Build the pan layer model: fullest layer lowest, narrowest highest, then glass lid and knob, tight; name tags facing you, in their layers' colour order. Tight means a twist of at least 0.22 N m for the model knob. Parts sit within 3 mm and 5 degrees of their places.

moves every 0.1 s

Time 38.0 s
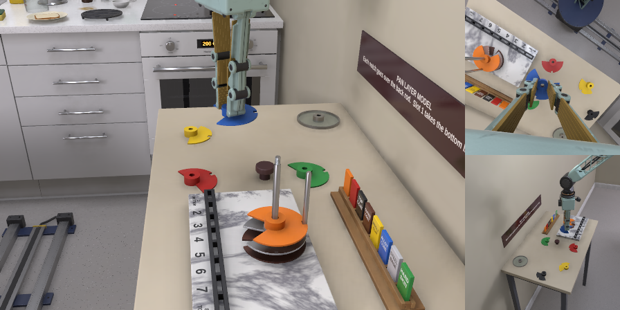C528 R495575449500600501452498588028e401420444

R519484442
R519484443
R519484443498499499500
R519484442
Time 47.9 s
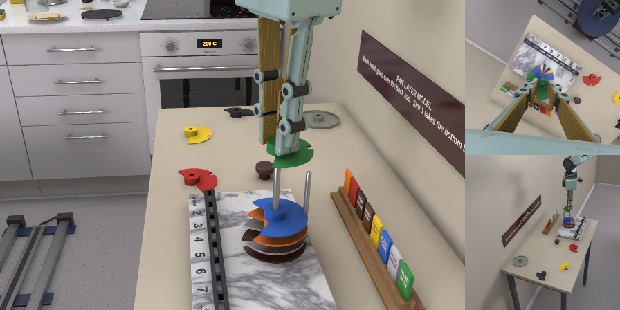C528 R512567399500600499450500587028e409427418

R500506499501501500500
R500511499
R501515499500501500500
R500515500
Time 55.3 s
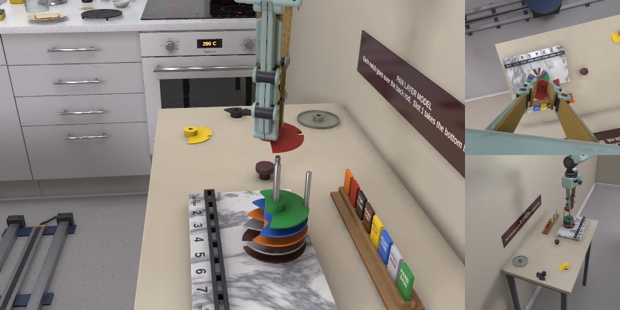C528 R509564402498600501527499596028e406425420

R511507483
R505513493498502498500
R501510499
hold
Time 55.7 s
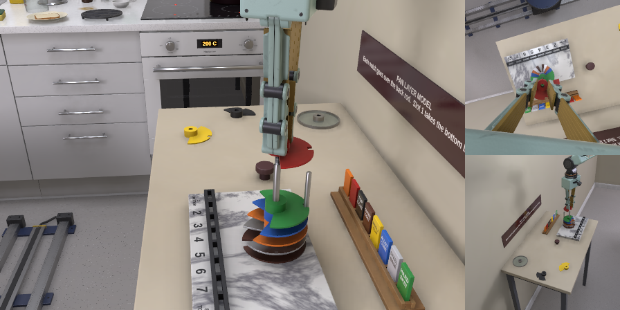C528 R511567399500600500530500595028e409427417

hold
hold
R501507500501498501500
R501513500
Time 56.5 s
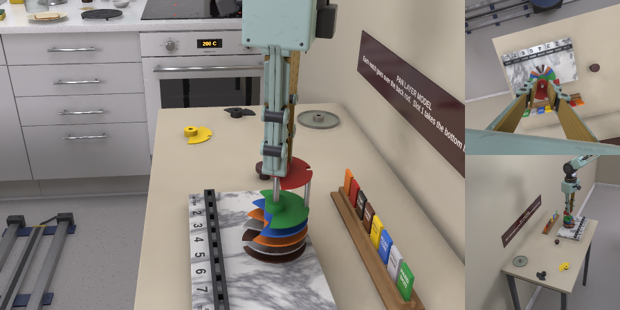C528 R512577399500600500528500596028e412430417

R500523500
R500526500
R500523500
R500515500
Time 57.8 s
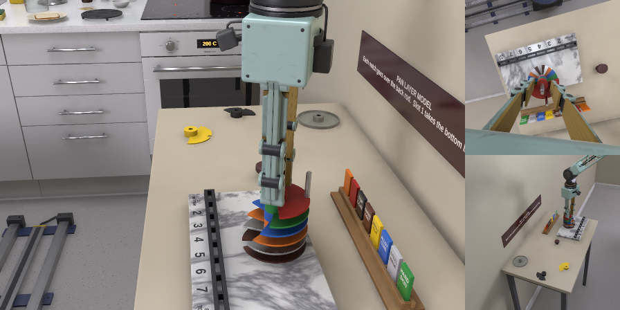C528 R512586399500600500528500596046e416434416

R500462500
R500454501
R498458506
R495471512500501501500
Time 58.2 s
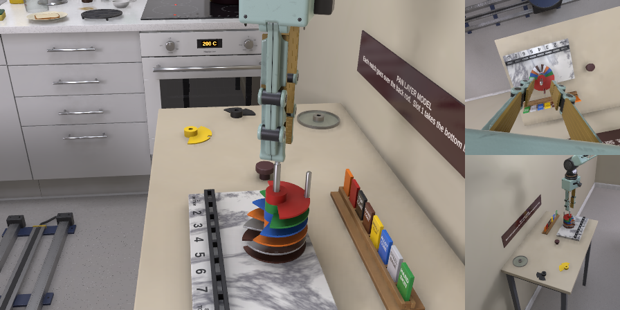C528 R511569400501600500528500596046e409427418

R491489524500502501500
R486501536500503501500
R482510547500504500500
R481515552500505500500
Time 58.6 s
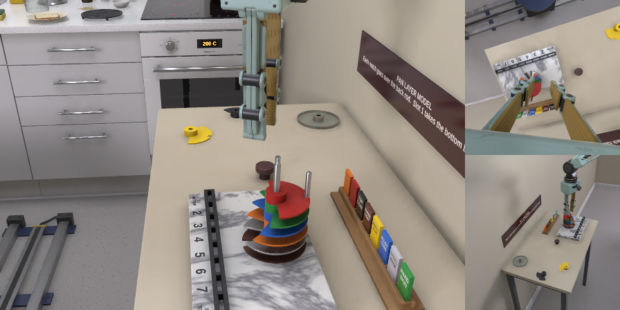C528 R505569417501600499533500594046e405423425

R479517554500506501500
R479518554501505501500
R480519554501505501500
R479518554502505501500
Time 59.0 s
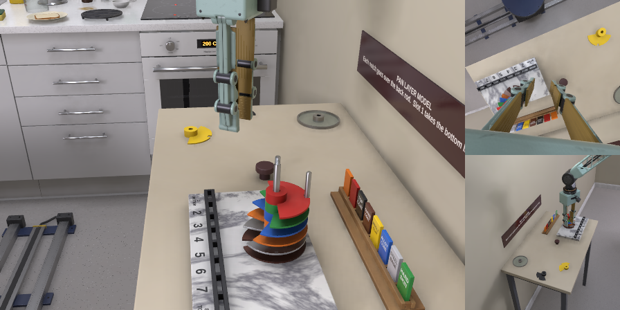C528 R496577440500600498541501591046e402420438

R479519554502505501500
R479518553501505500500
R480518554501505500500
R480518555502505500500
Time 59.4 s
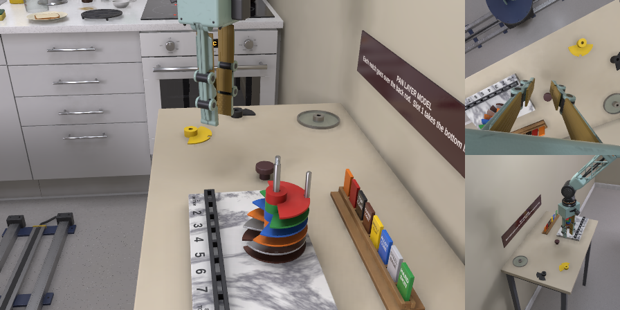C528 R487585464501600498548501588046e401420450

R480519554502505501500
R479518554502505501500
R480519554502505501500
R479518553502505500500
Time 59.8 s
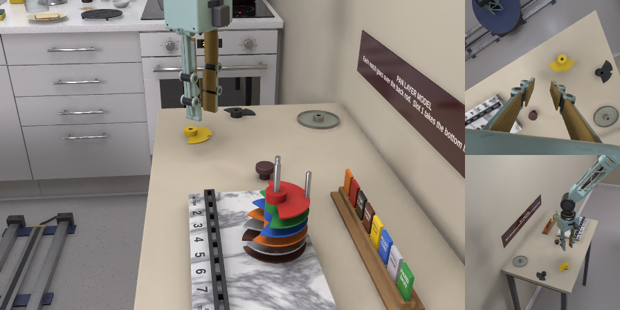C528 R478593487500600498555501584046e401422464

R480518552502505500500
R481518549502505501500
R486520538502504501500
R491522525
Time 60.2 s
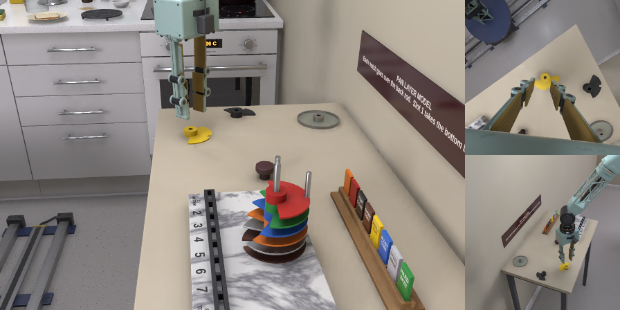C528 R471600504500600498560501580046e400425477

R496521512502501500500
R499518503
R500511499
hold
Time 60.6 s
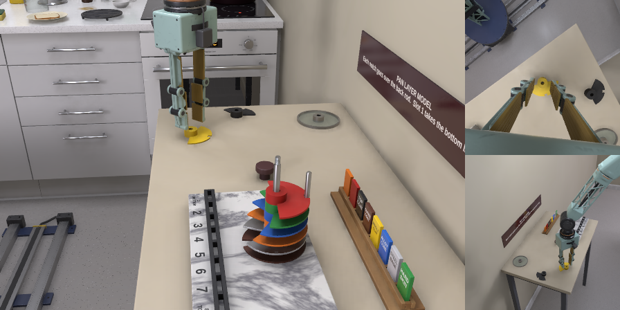C528 R470608507500600499560500580046e404429480

hold
hold
R500506500
R500511500
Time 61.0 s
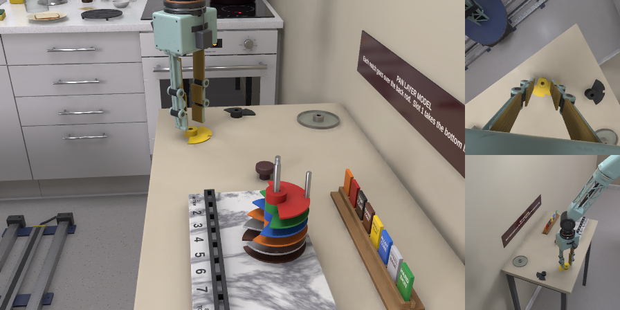C528 R470609507500600500560500580046e404429480

R501514500
R500512500
R500507500
hold
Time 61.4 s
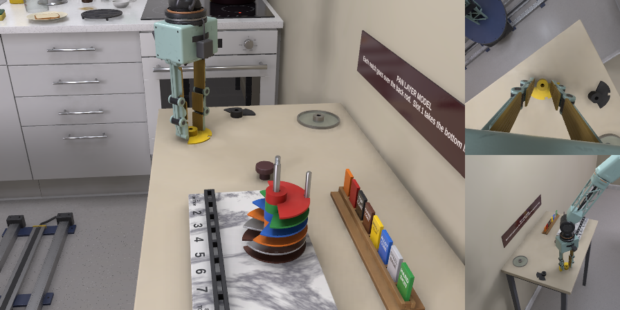C528 R470613507500600500560500580046e407432481

hold
R500500500500500500472
hold
hold
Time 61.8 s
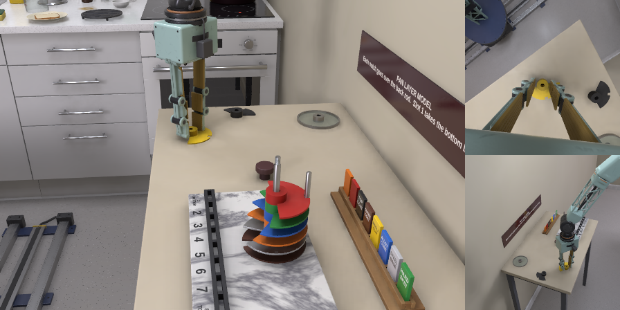C528 R470613507500600500560500580042e407432481

hold
hold
hold
hold
hold
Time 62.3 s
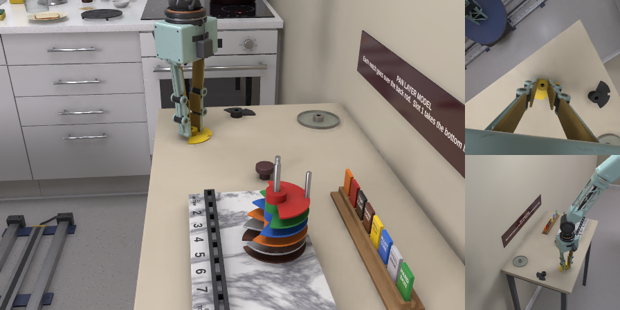C528 R470613507500600500560500580028e407432481

R500489500
R501477498
R503467490500499500500
R508465480500498500500
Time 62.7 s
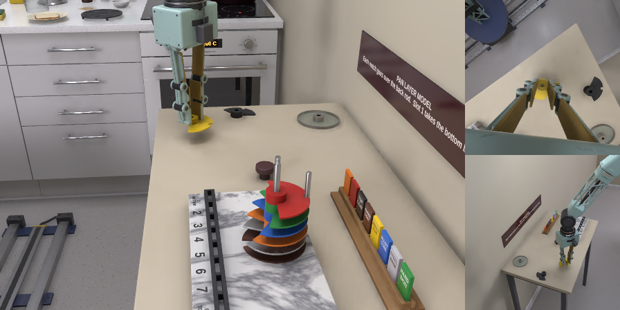C528 R471603504501600500559499580028e403427478

R513469465500496501500
R518475453500495501500
R521480446500495501500
R522479444499495500500
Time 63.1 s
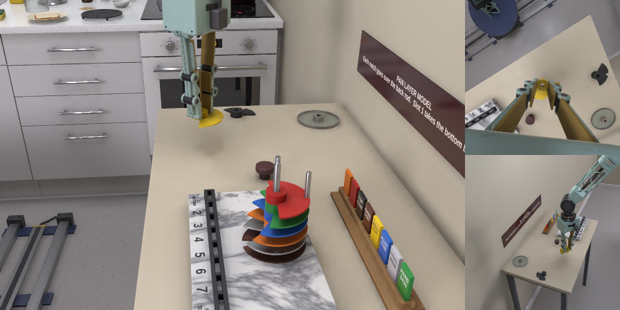C528 R479592484500600502554499584028e401422464

R522479444498495499500
R521480444498495500500
R521479444498495500500
R522479444498495500500
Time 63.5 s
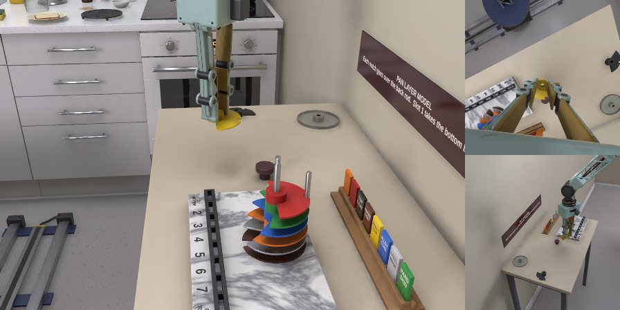C528 R488583460499600502547499588028e401420450

R522480444498495499500
R522480443498494499500
R521479443498494499500
R522479444498495500500
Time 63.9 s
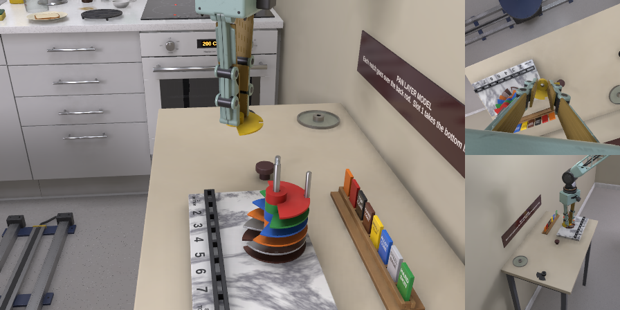C528 R497573436500600502539499592028e402420437

R522480444498495500500
R522481444498495499500
R521483444498495499500
R521486445498495499500
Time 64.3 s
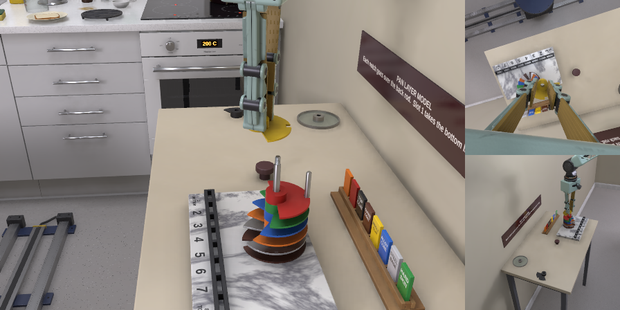C528 R507565412499600501532499595028e404422425

R519493453499495499500
R514498464499497499500
R508507480498498499500
R504512492
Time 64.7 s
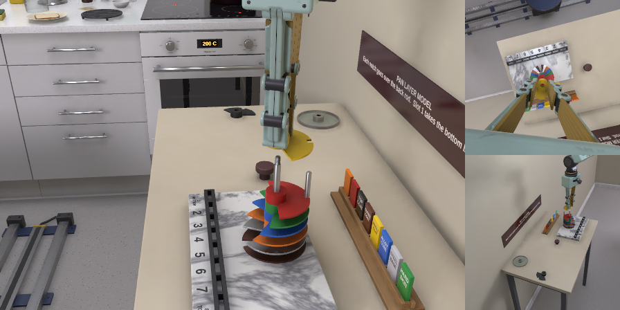C528 R511565399499600502528499596028e408427417

R502510499
hold
hold
hold
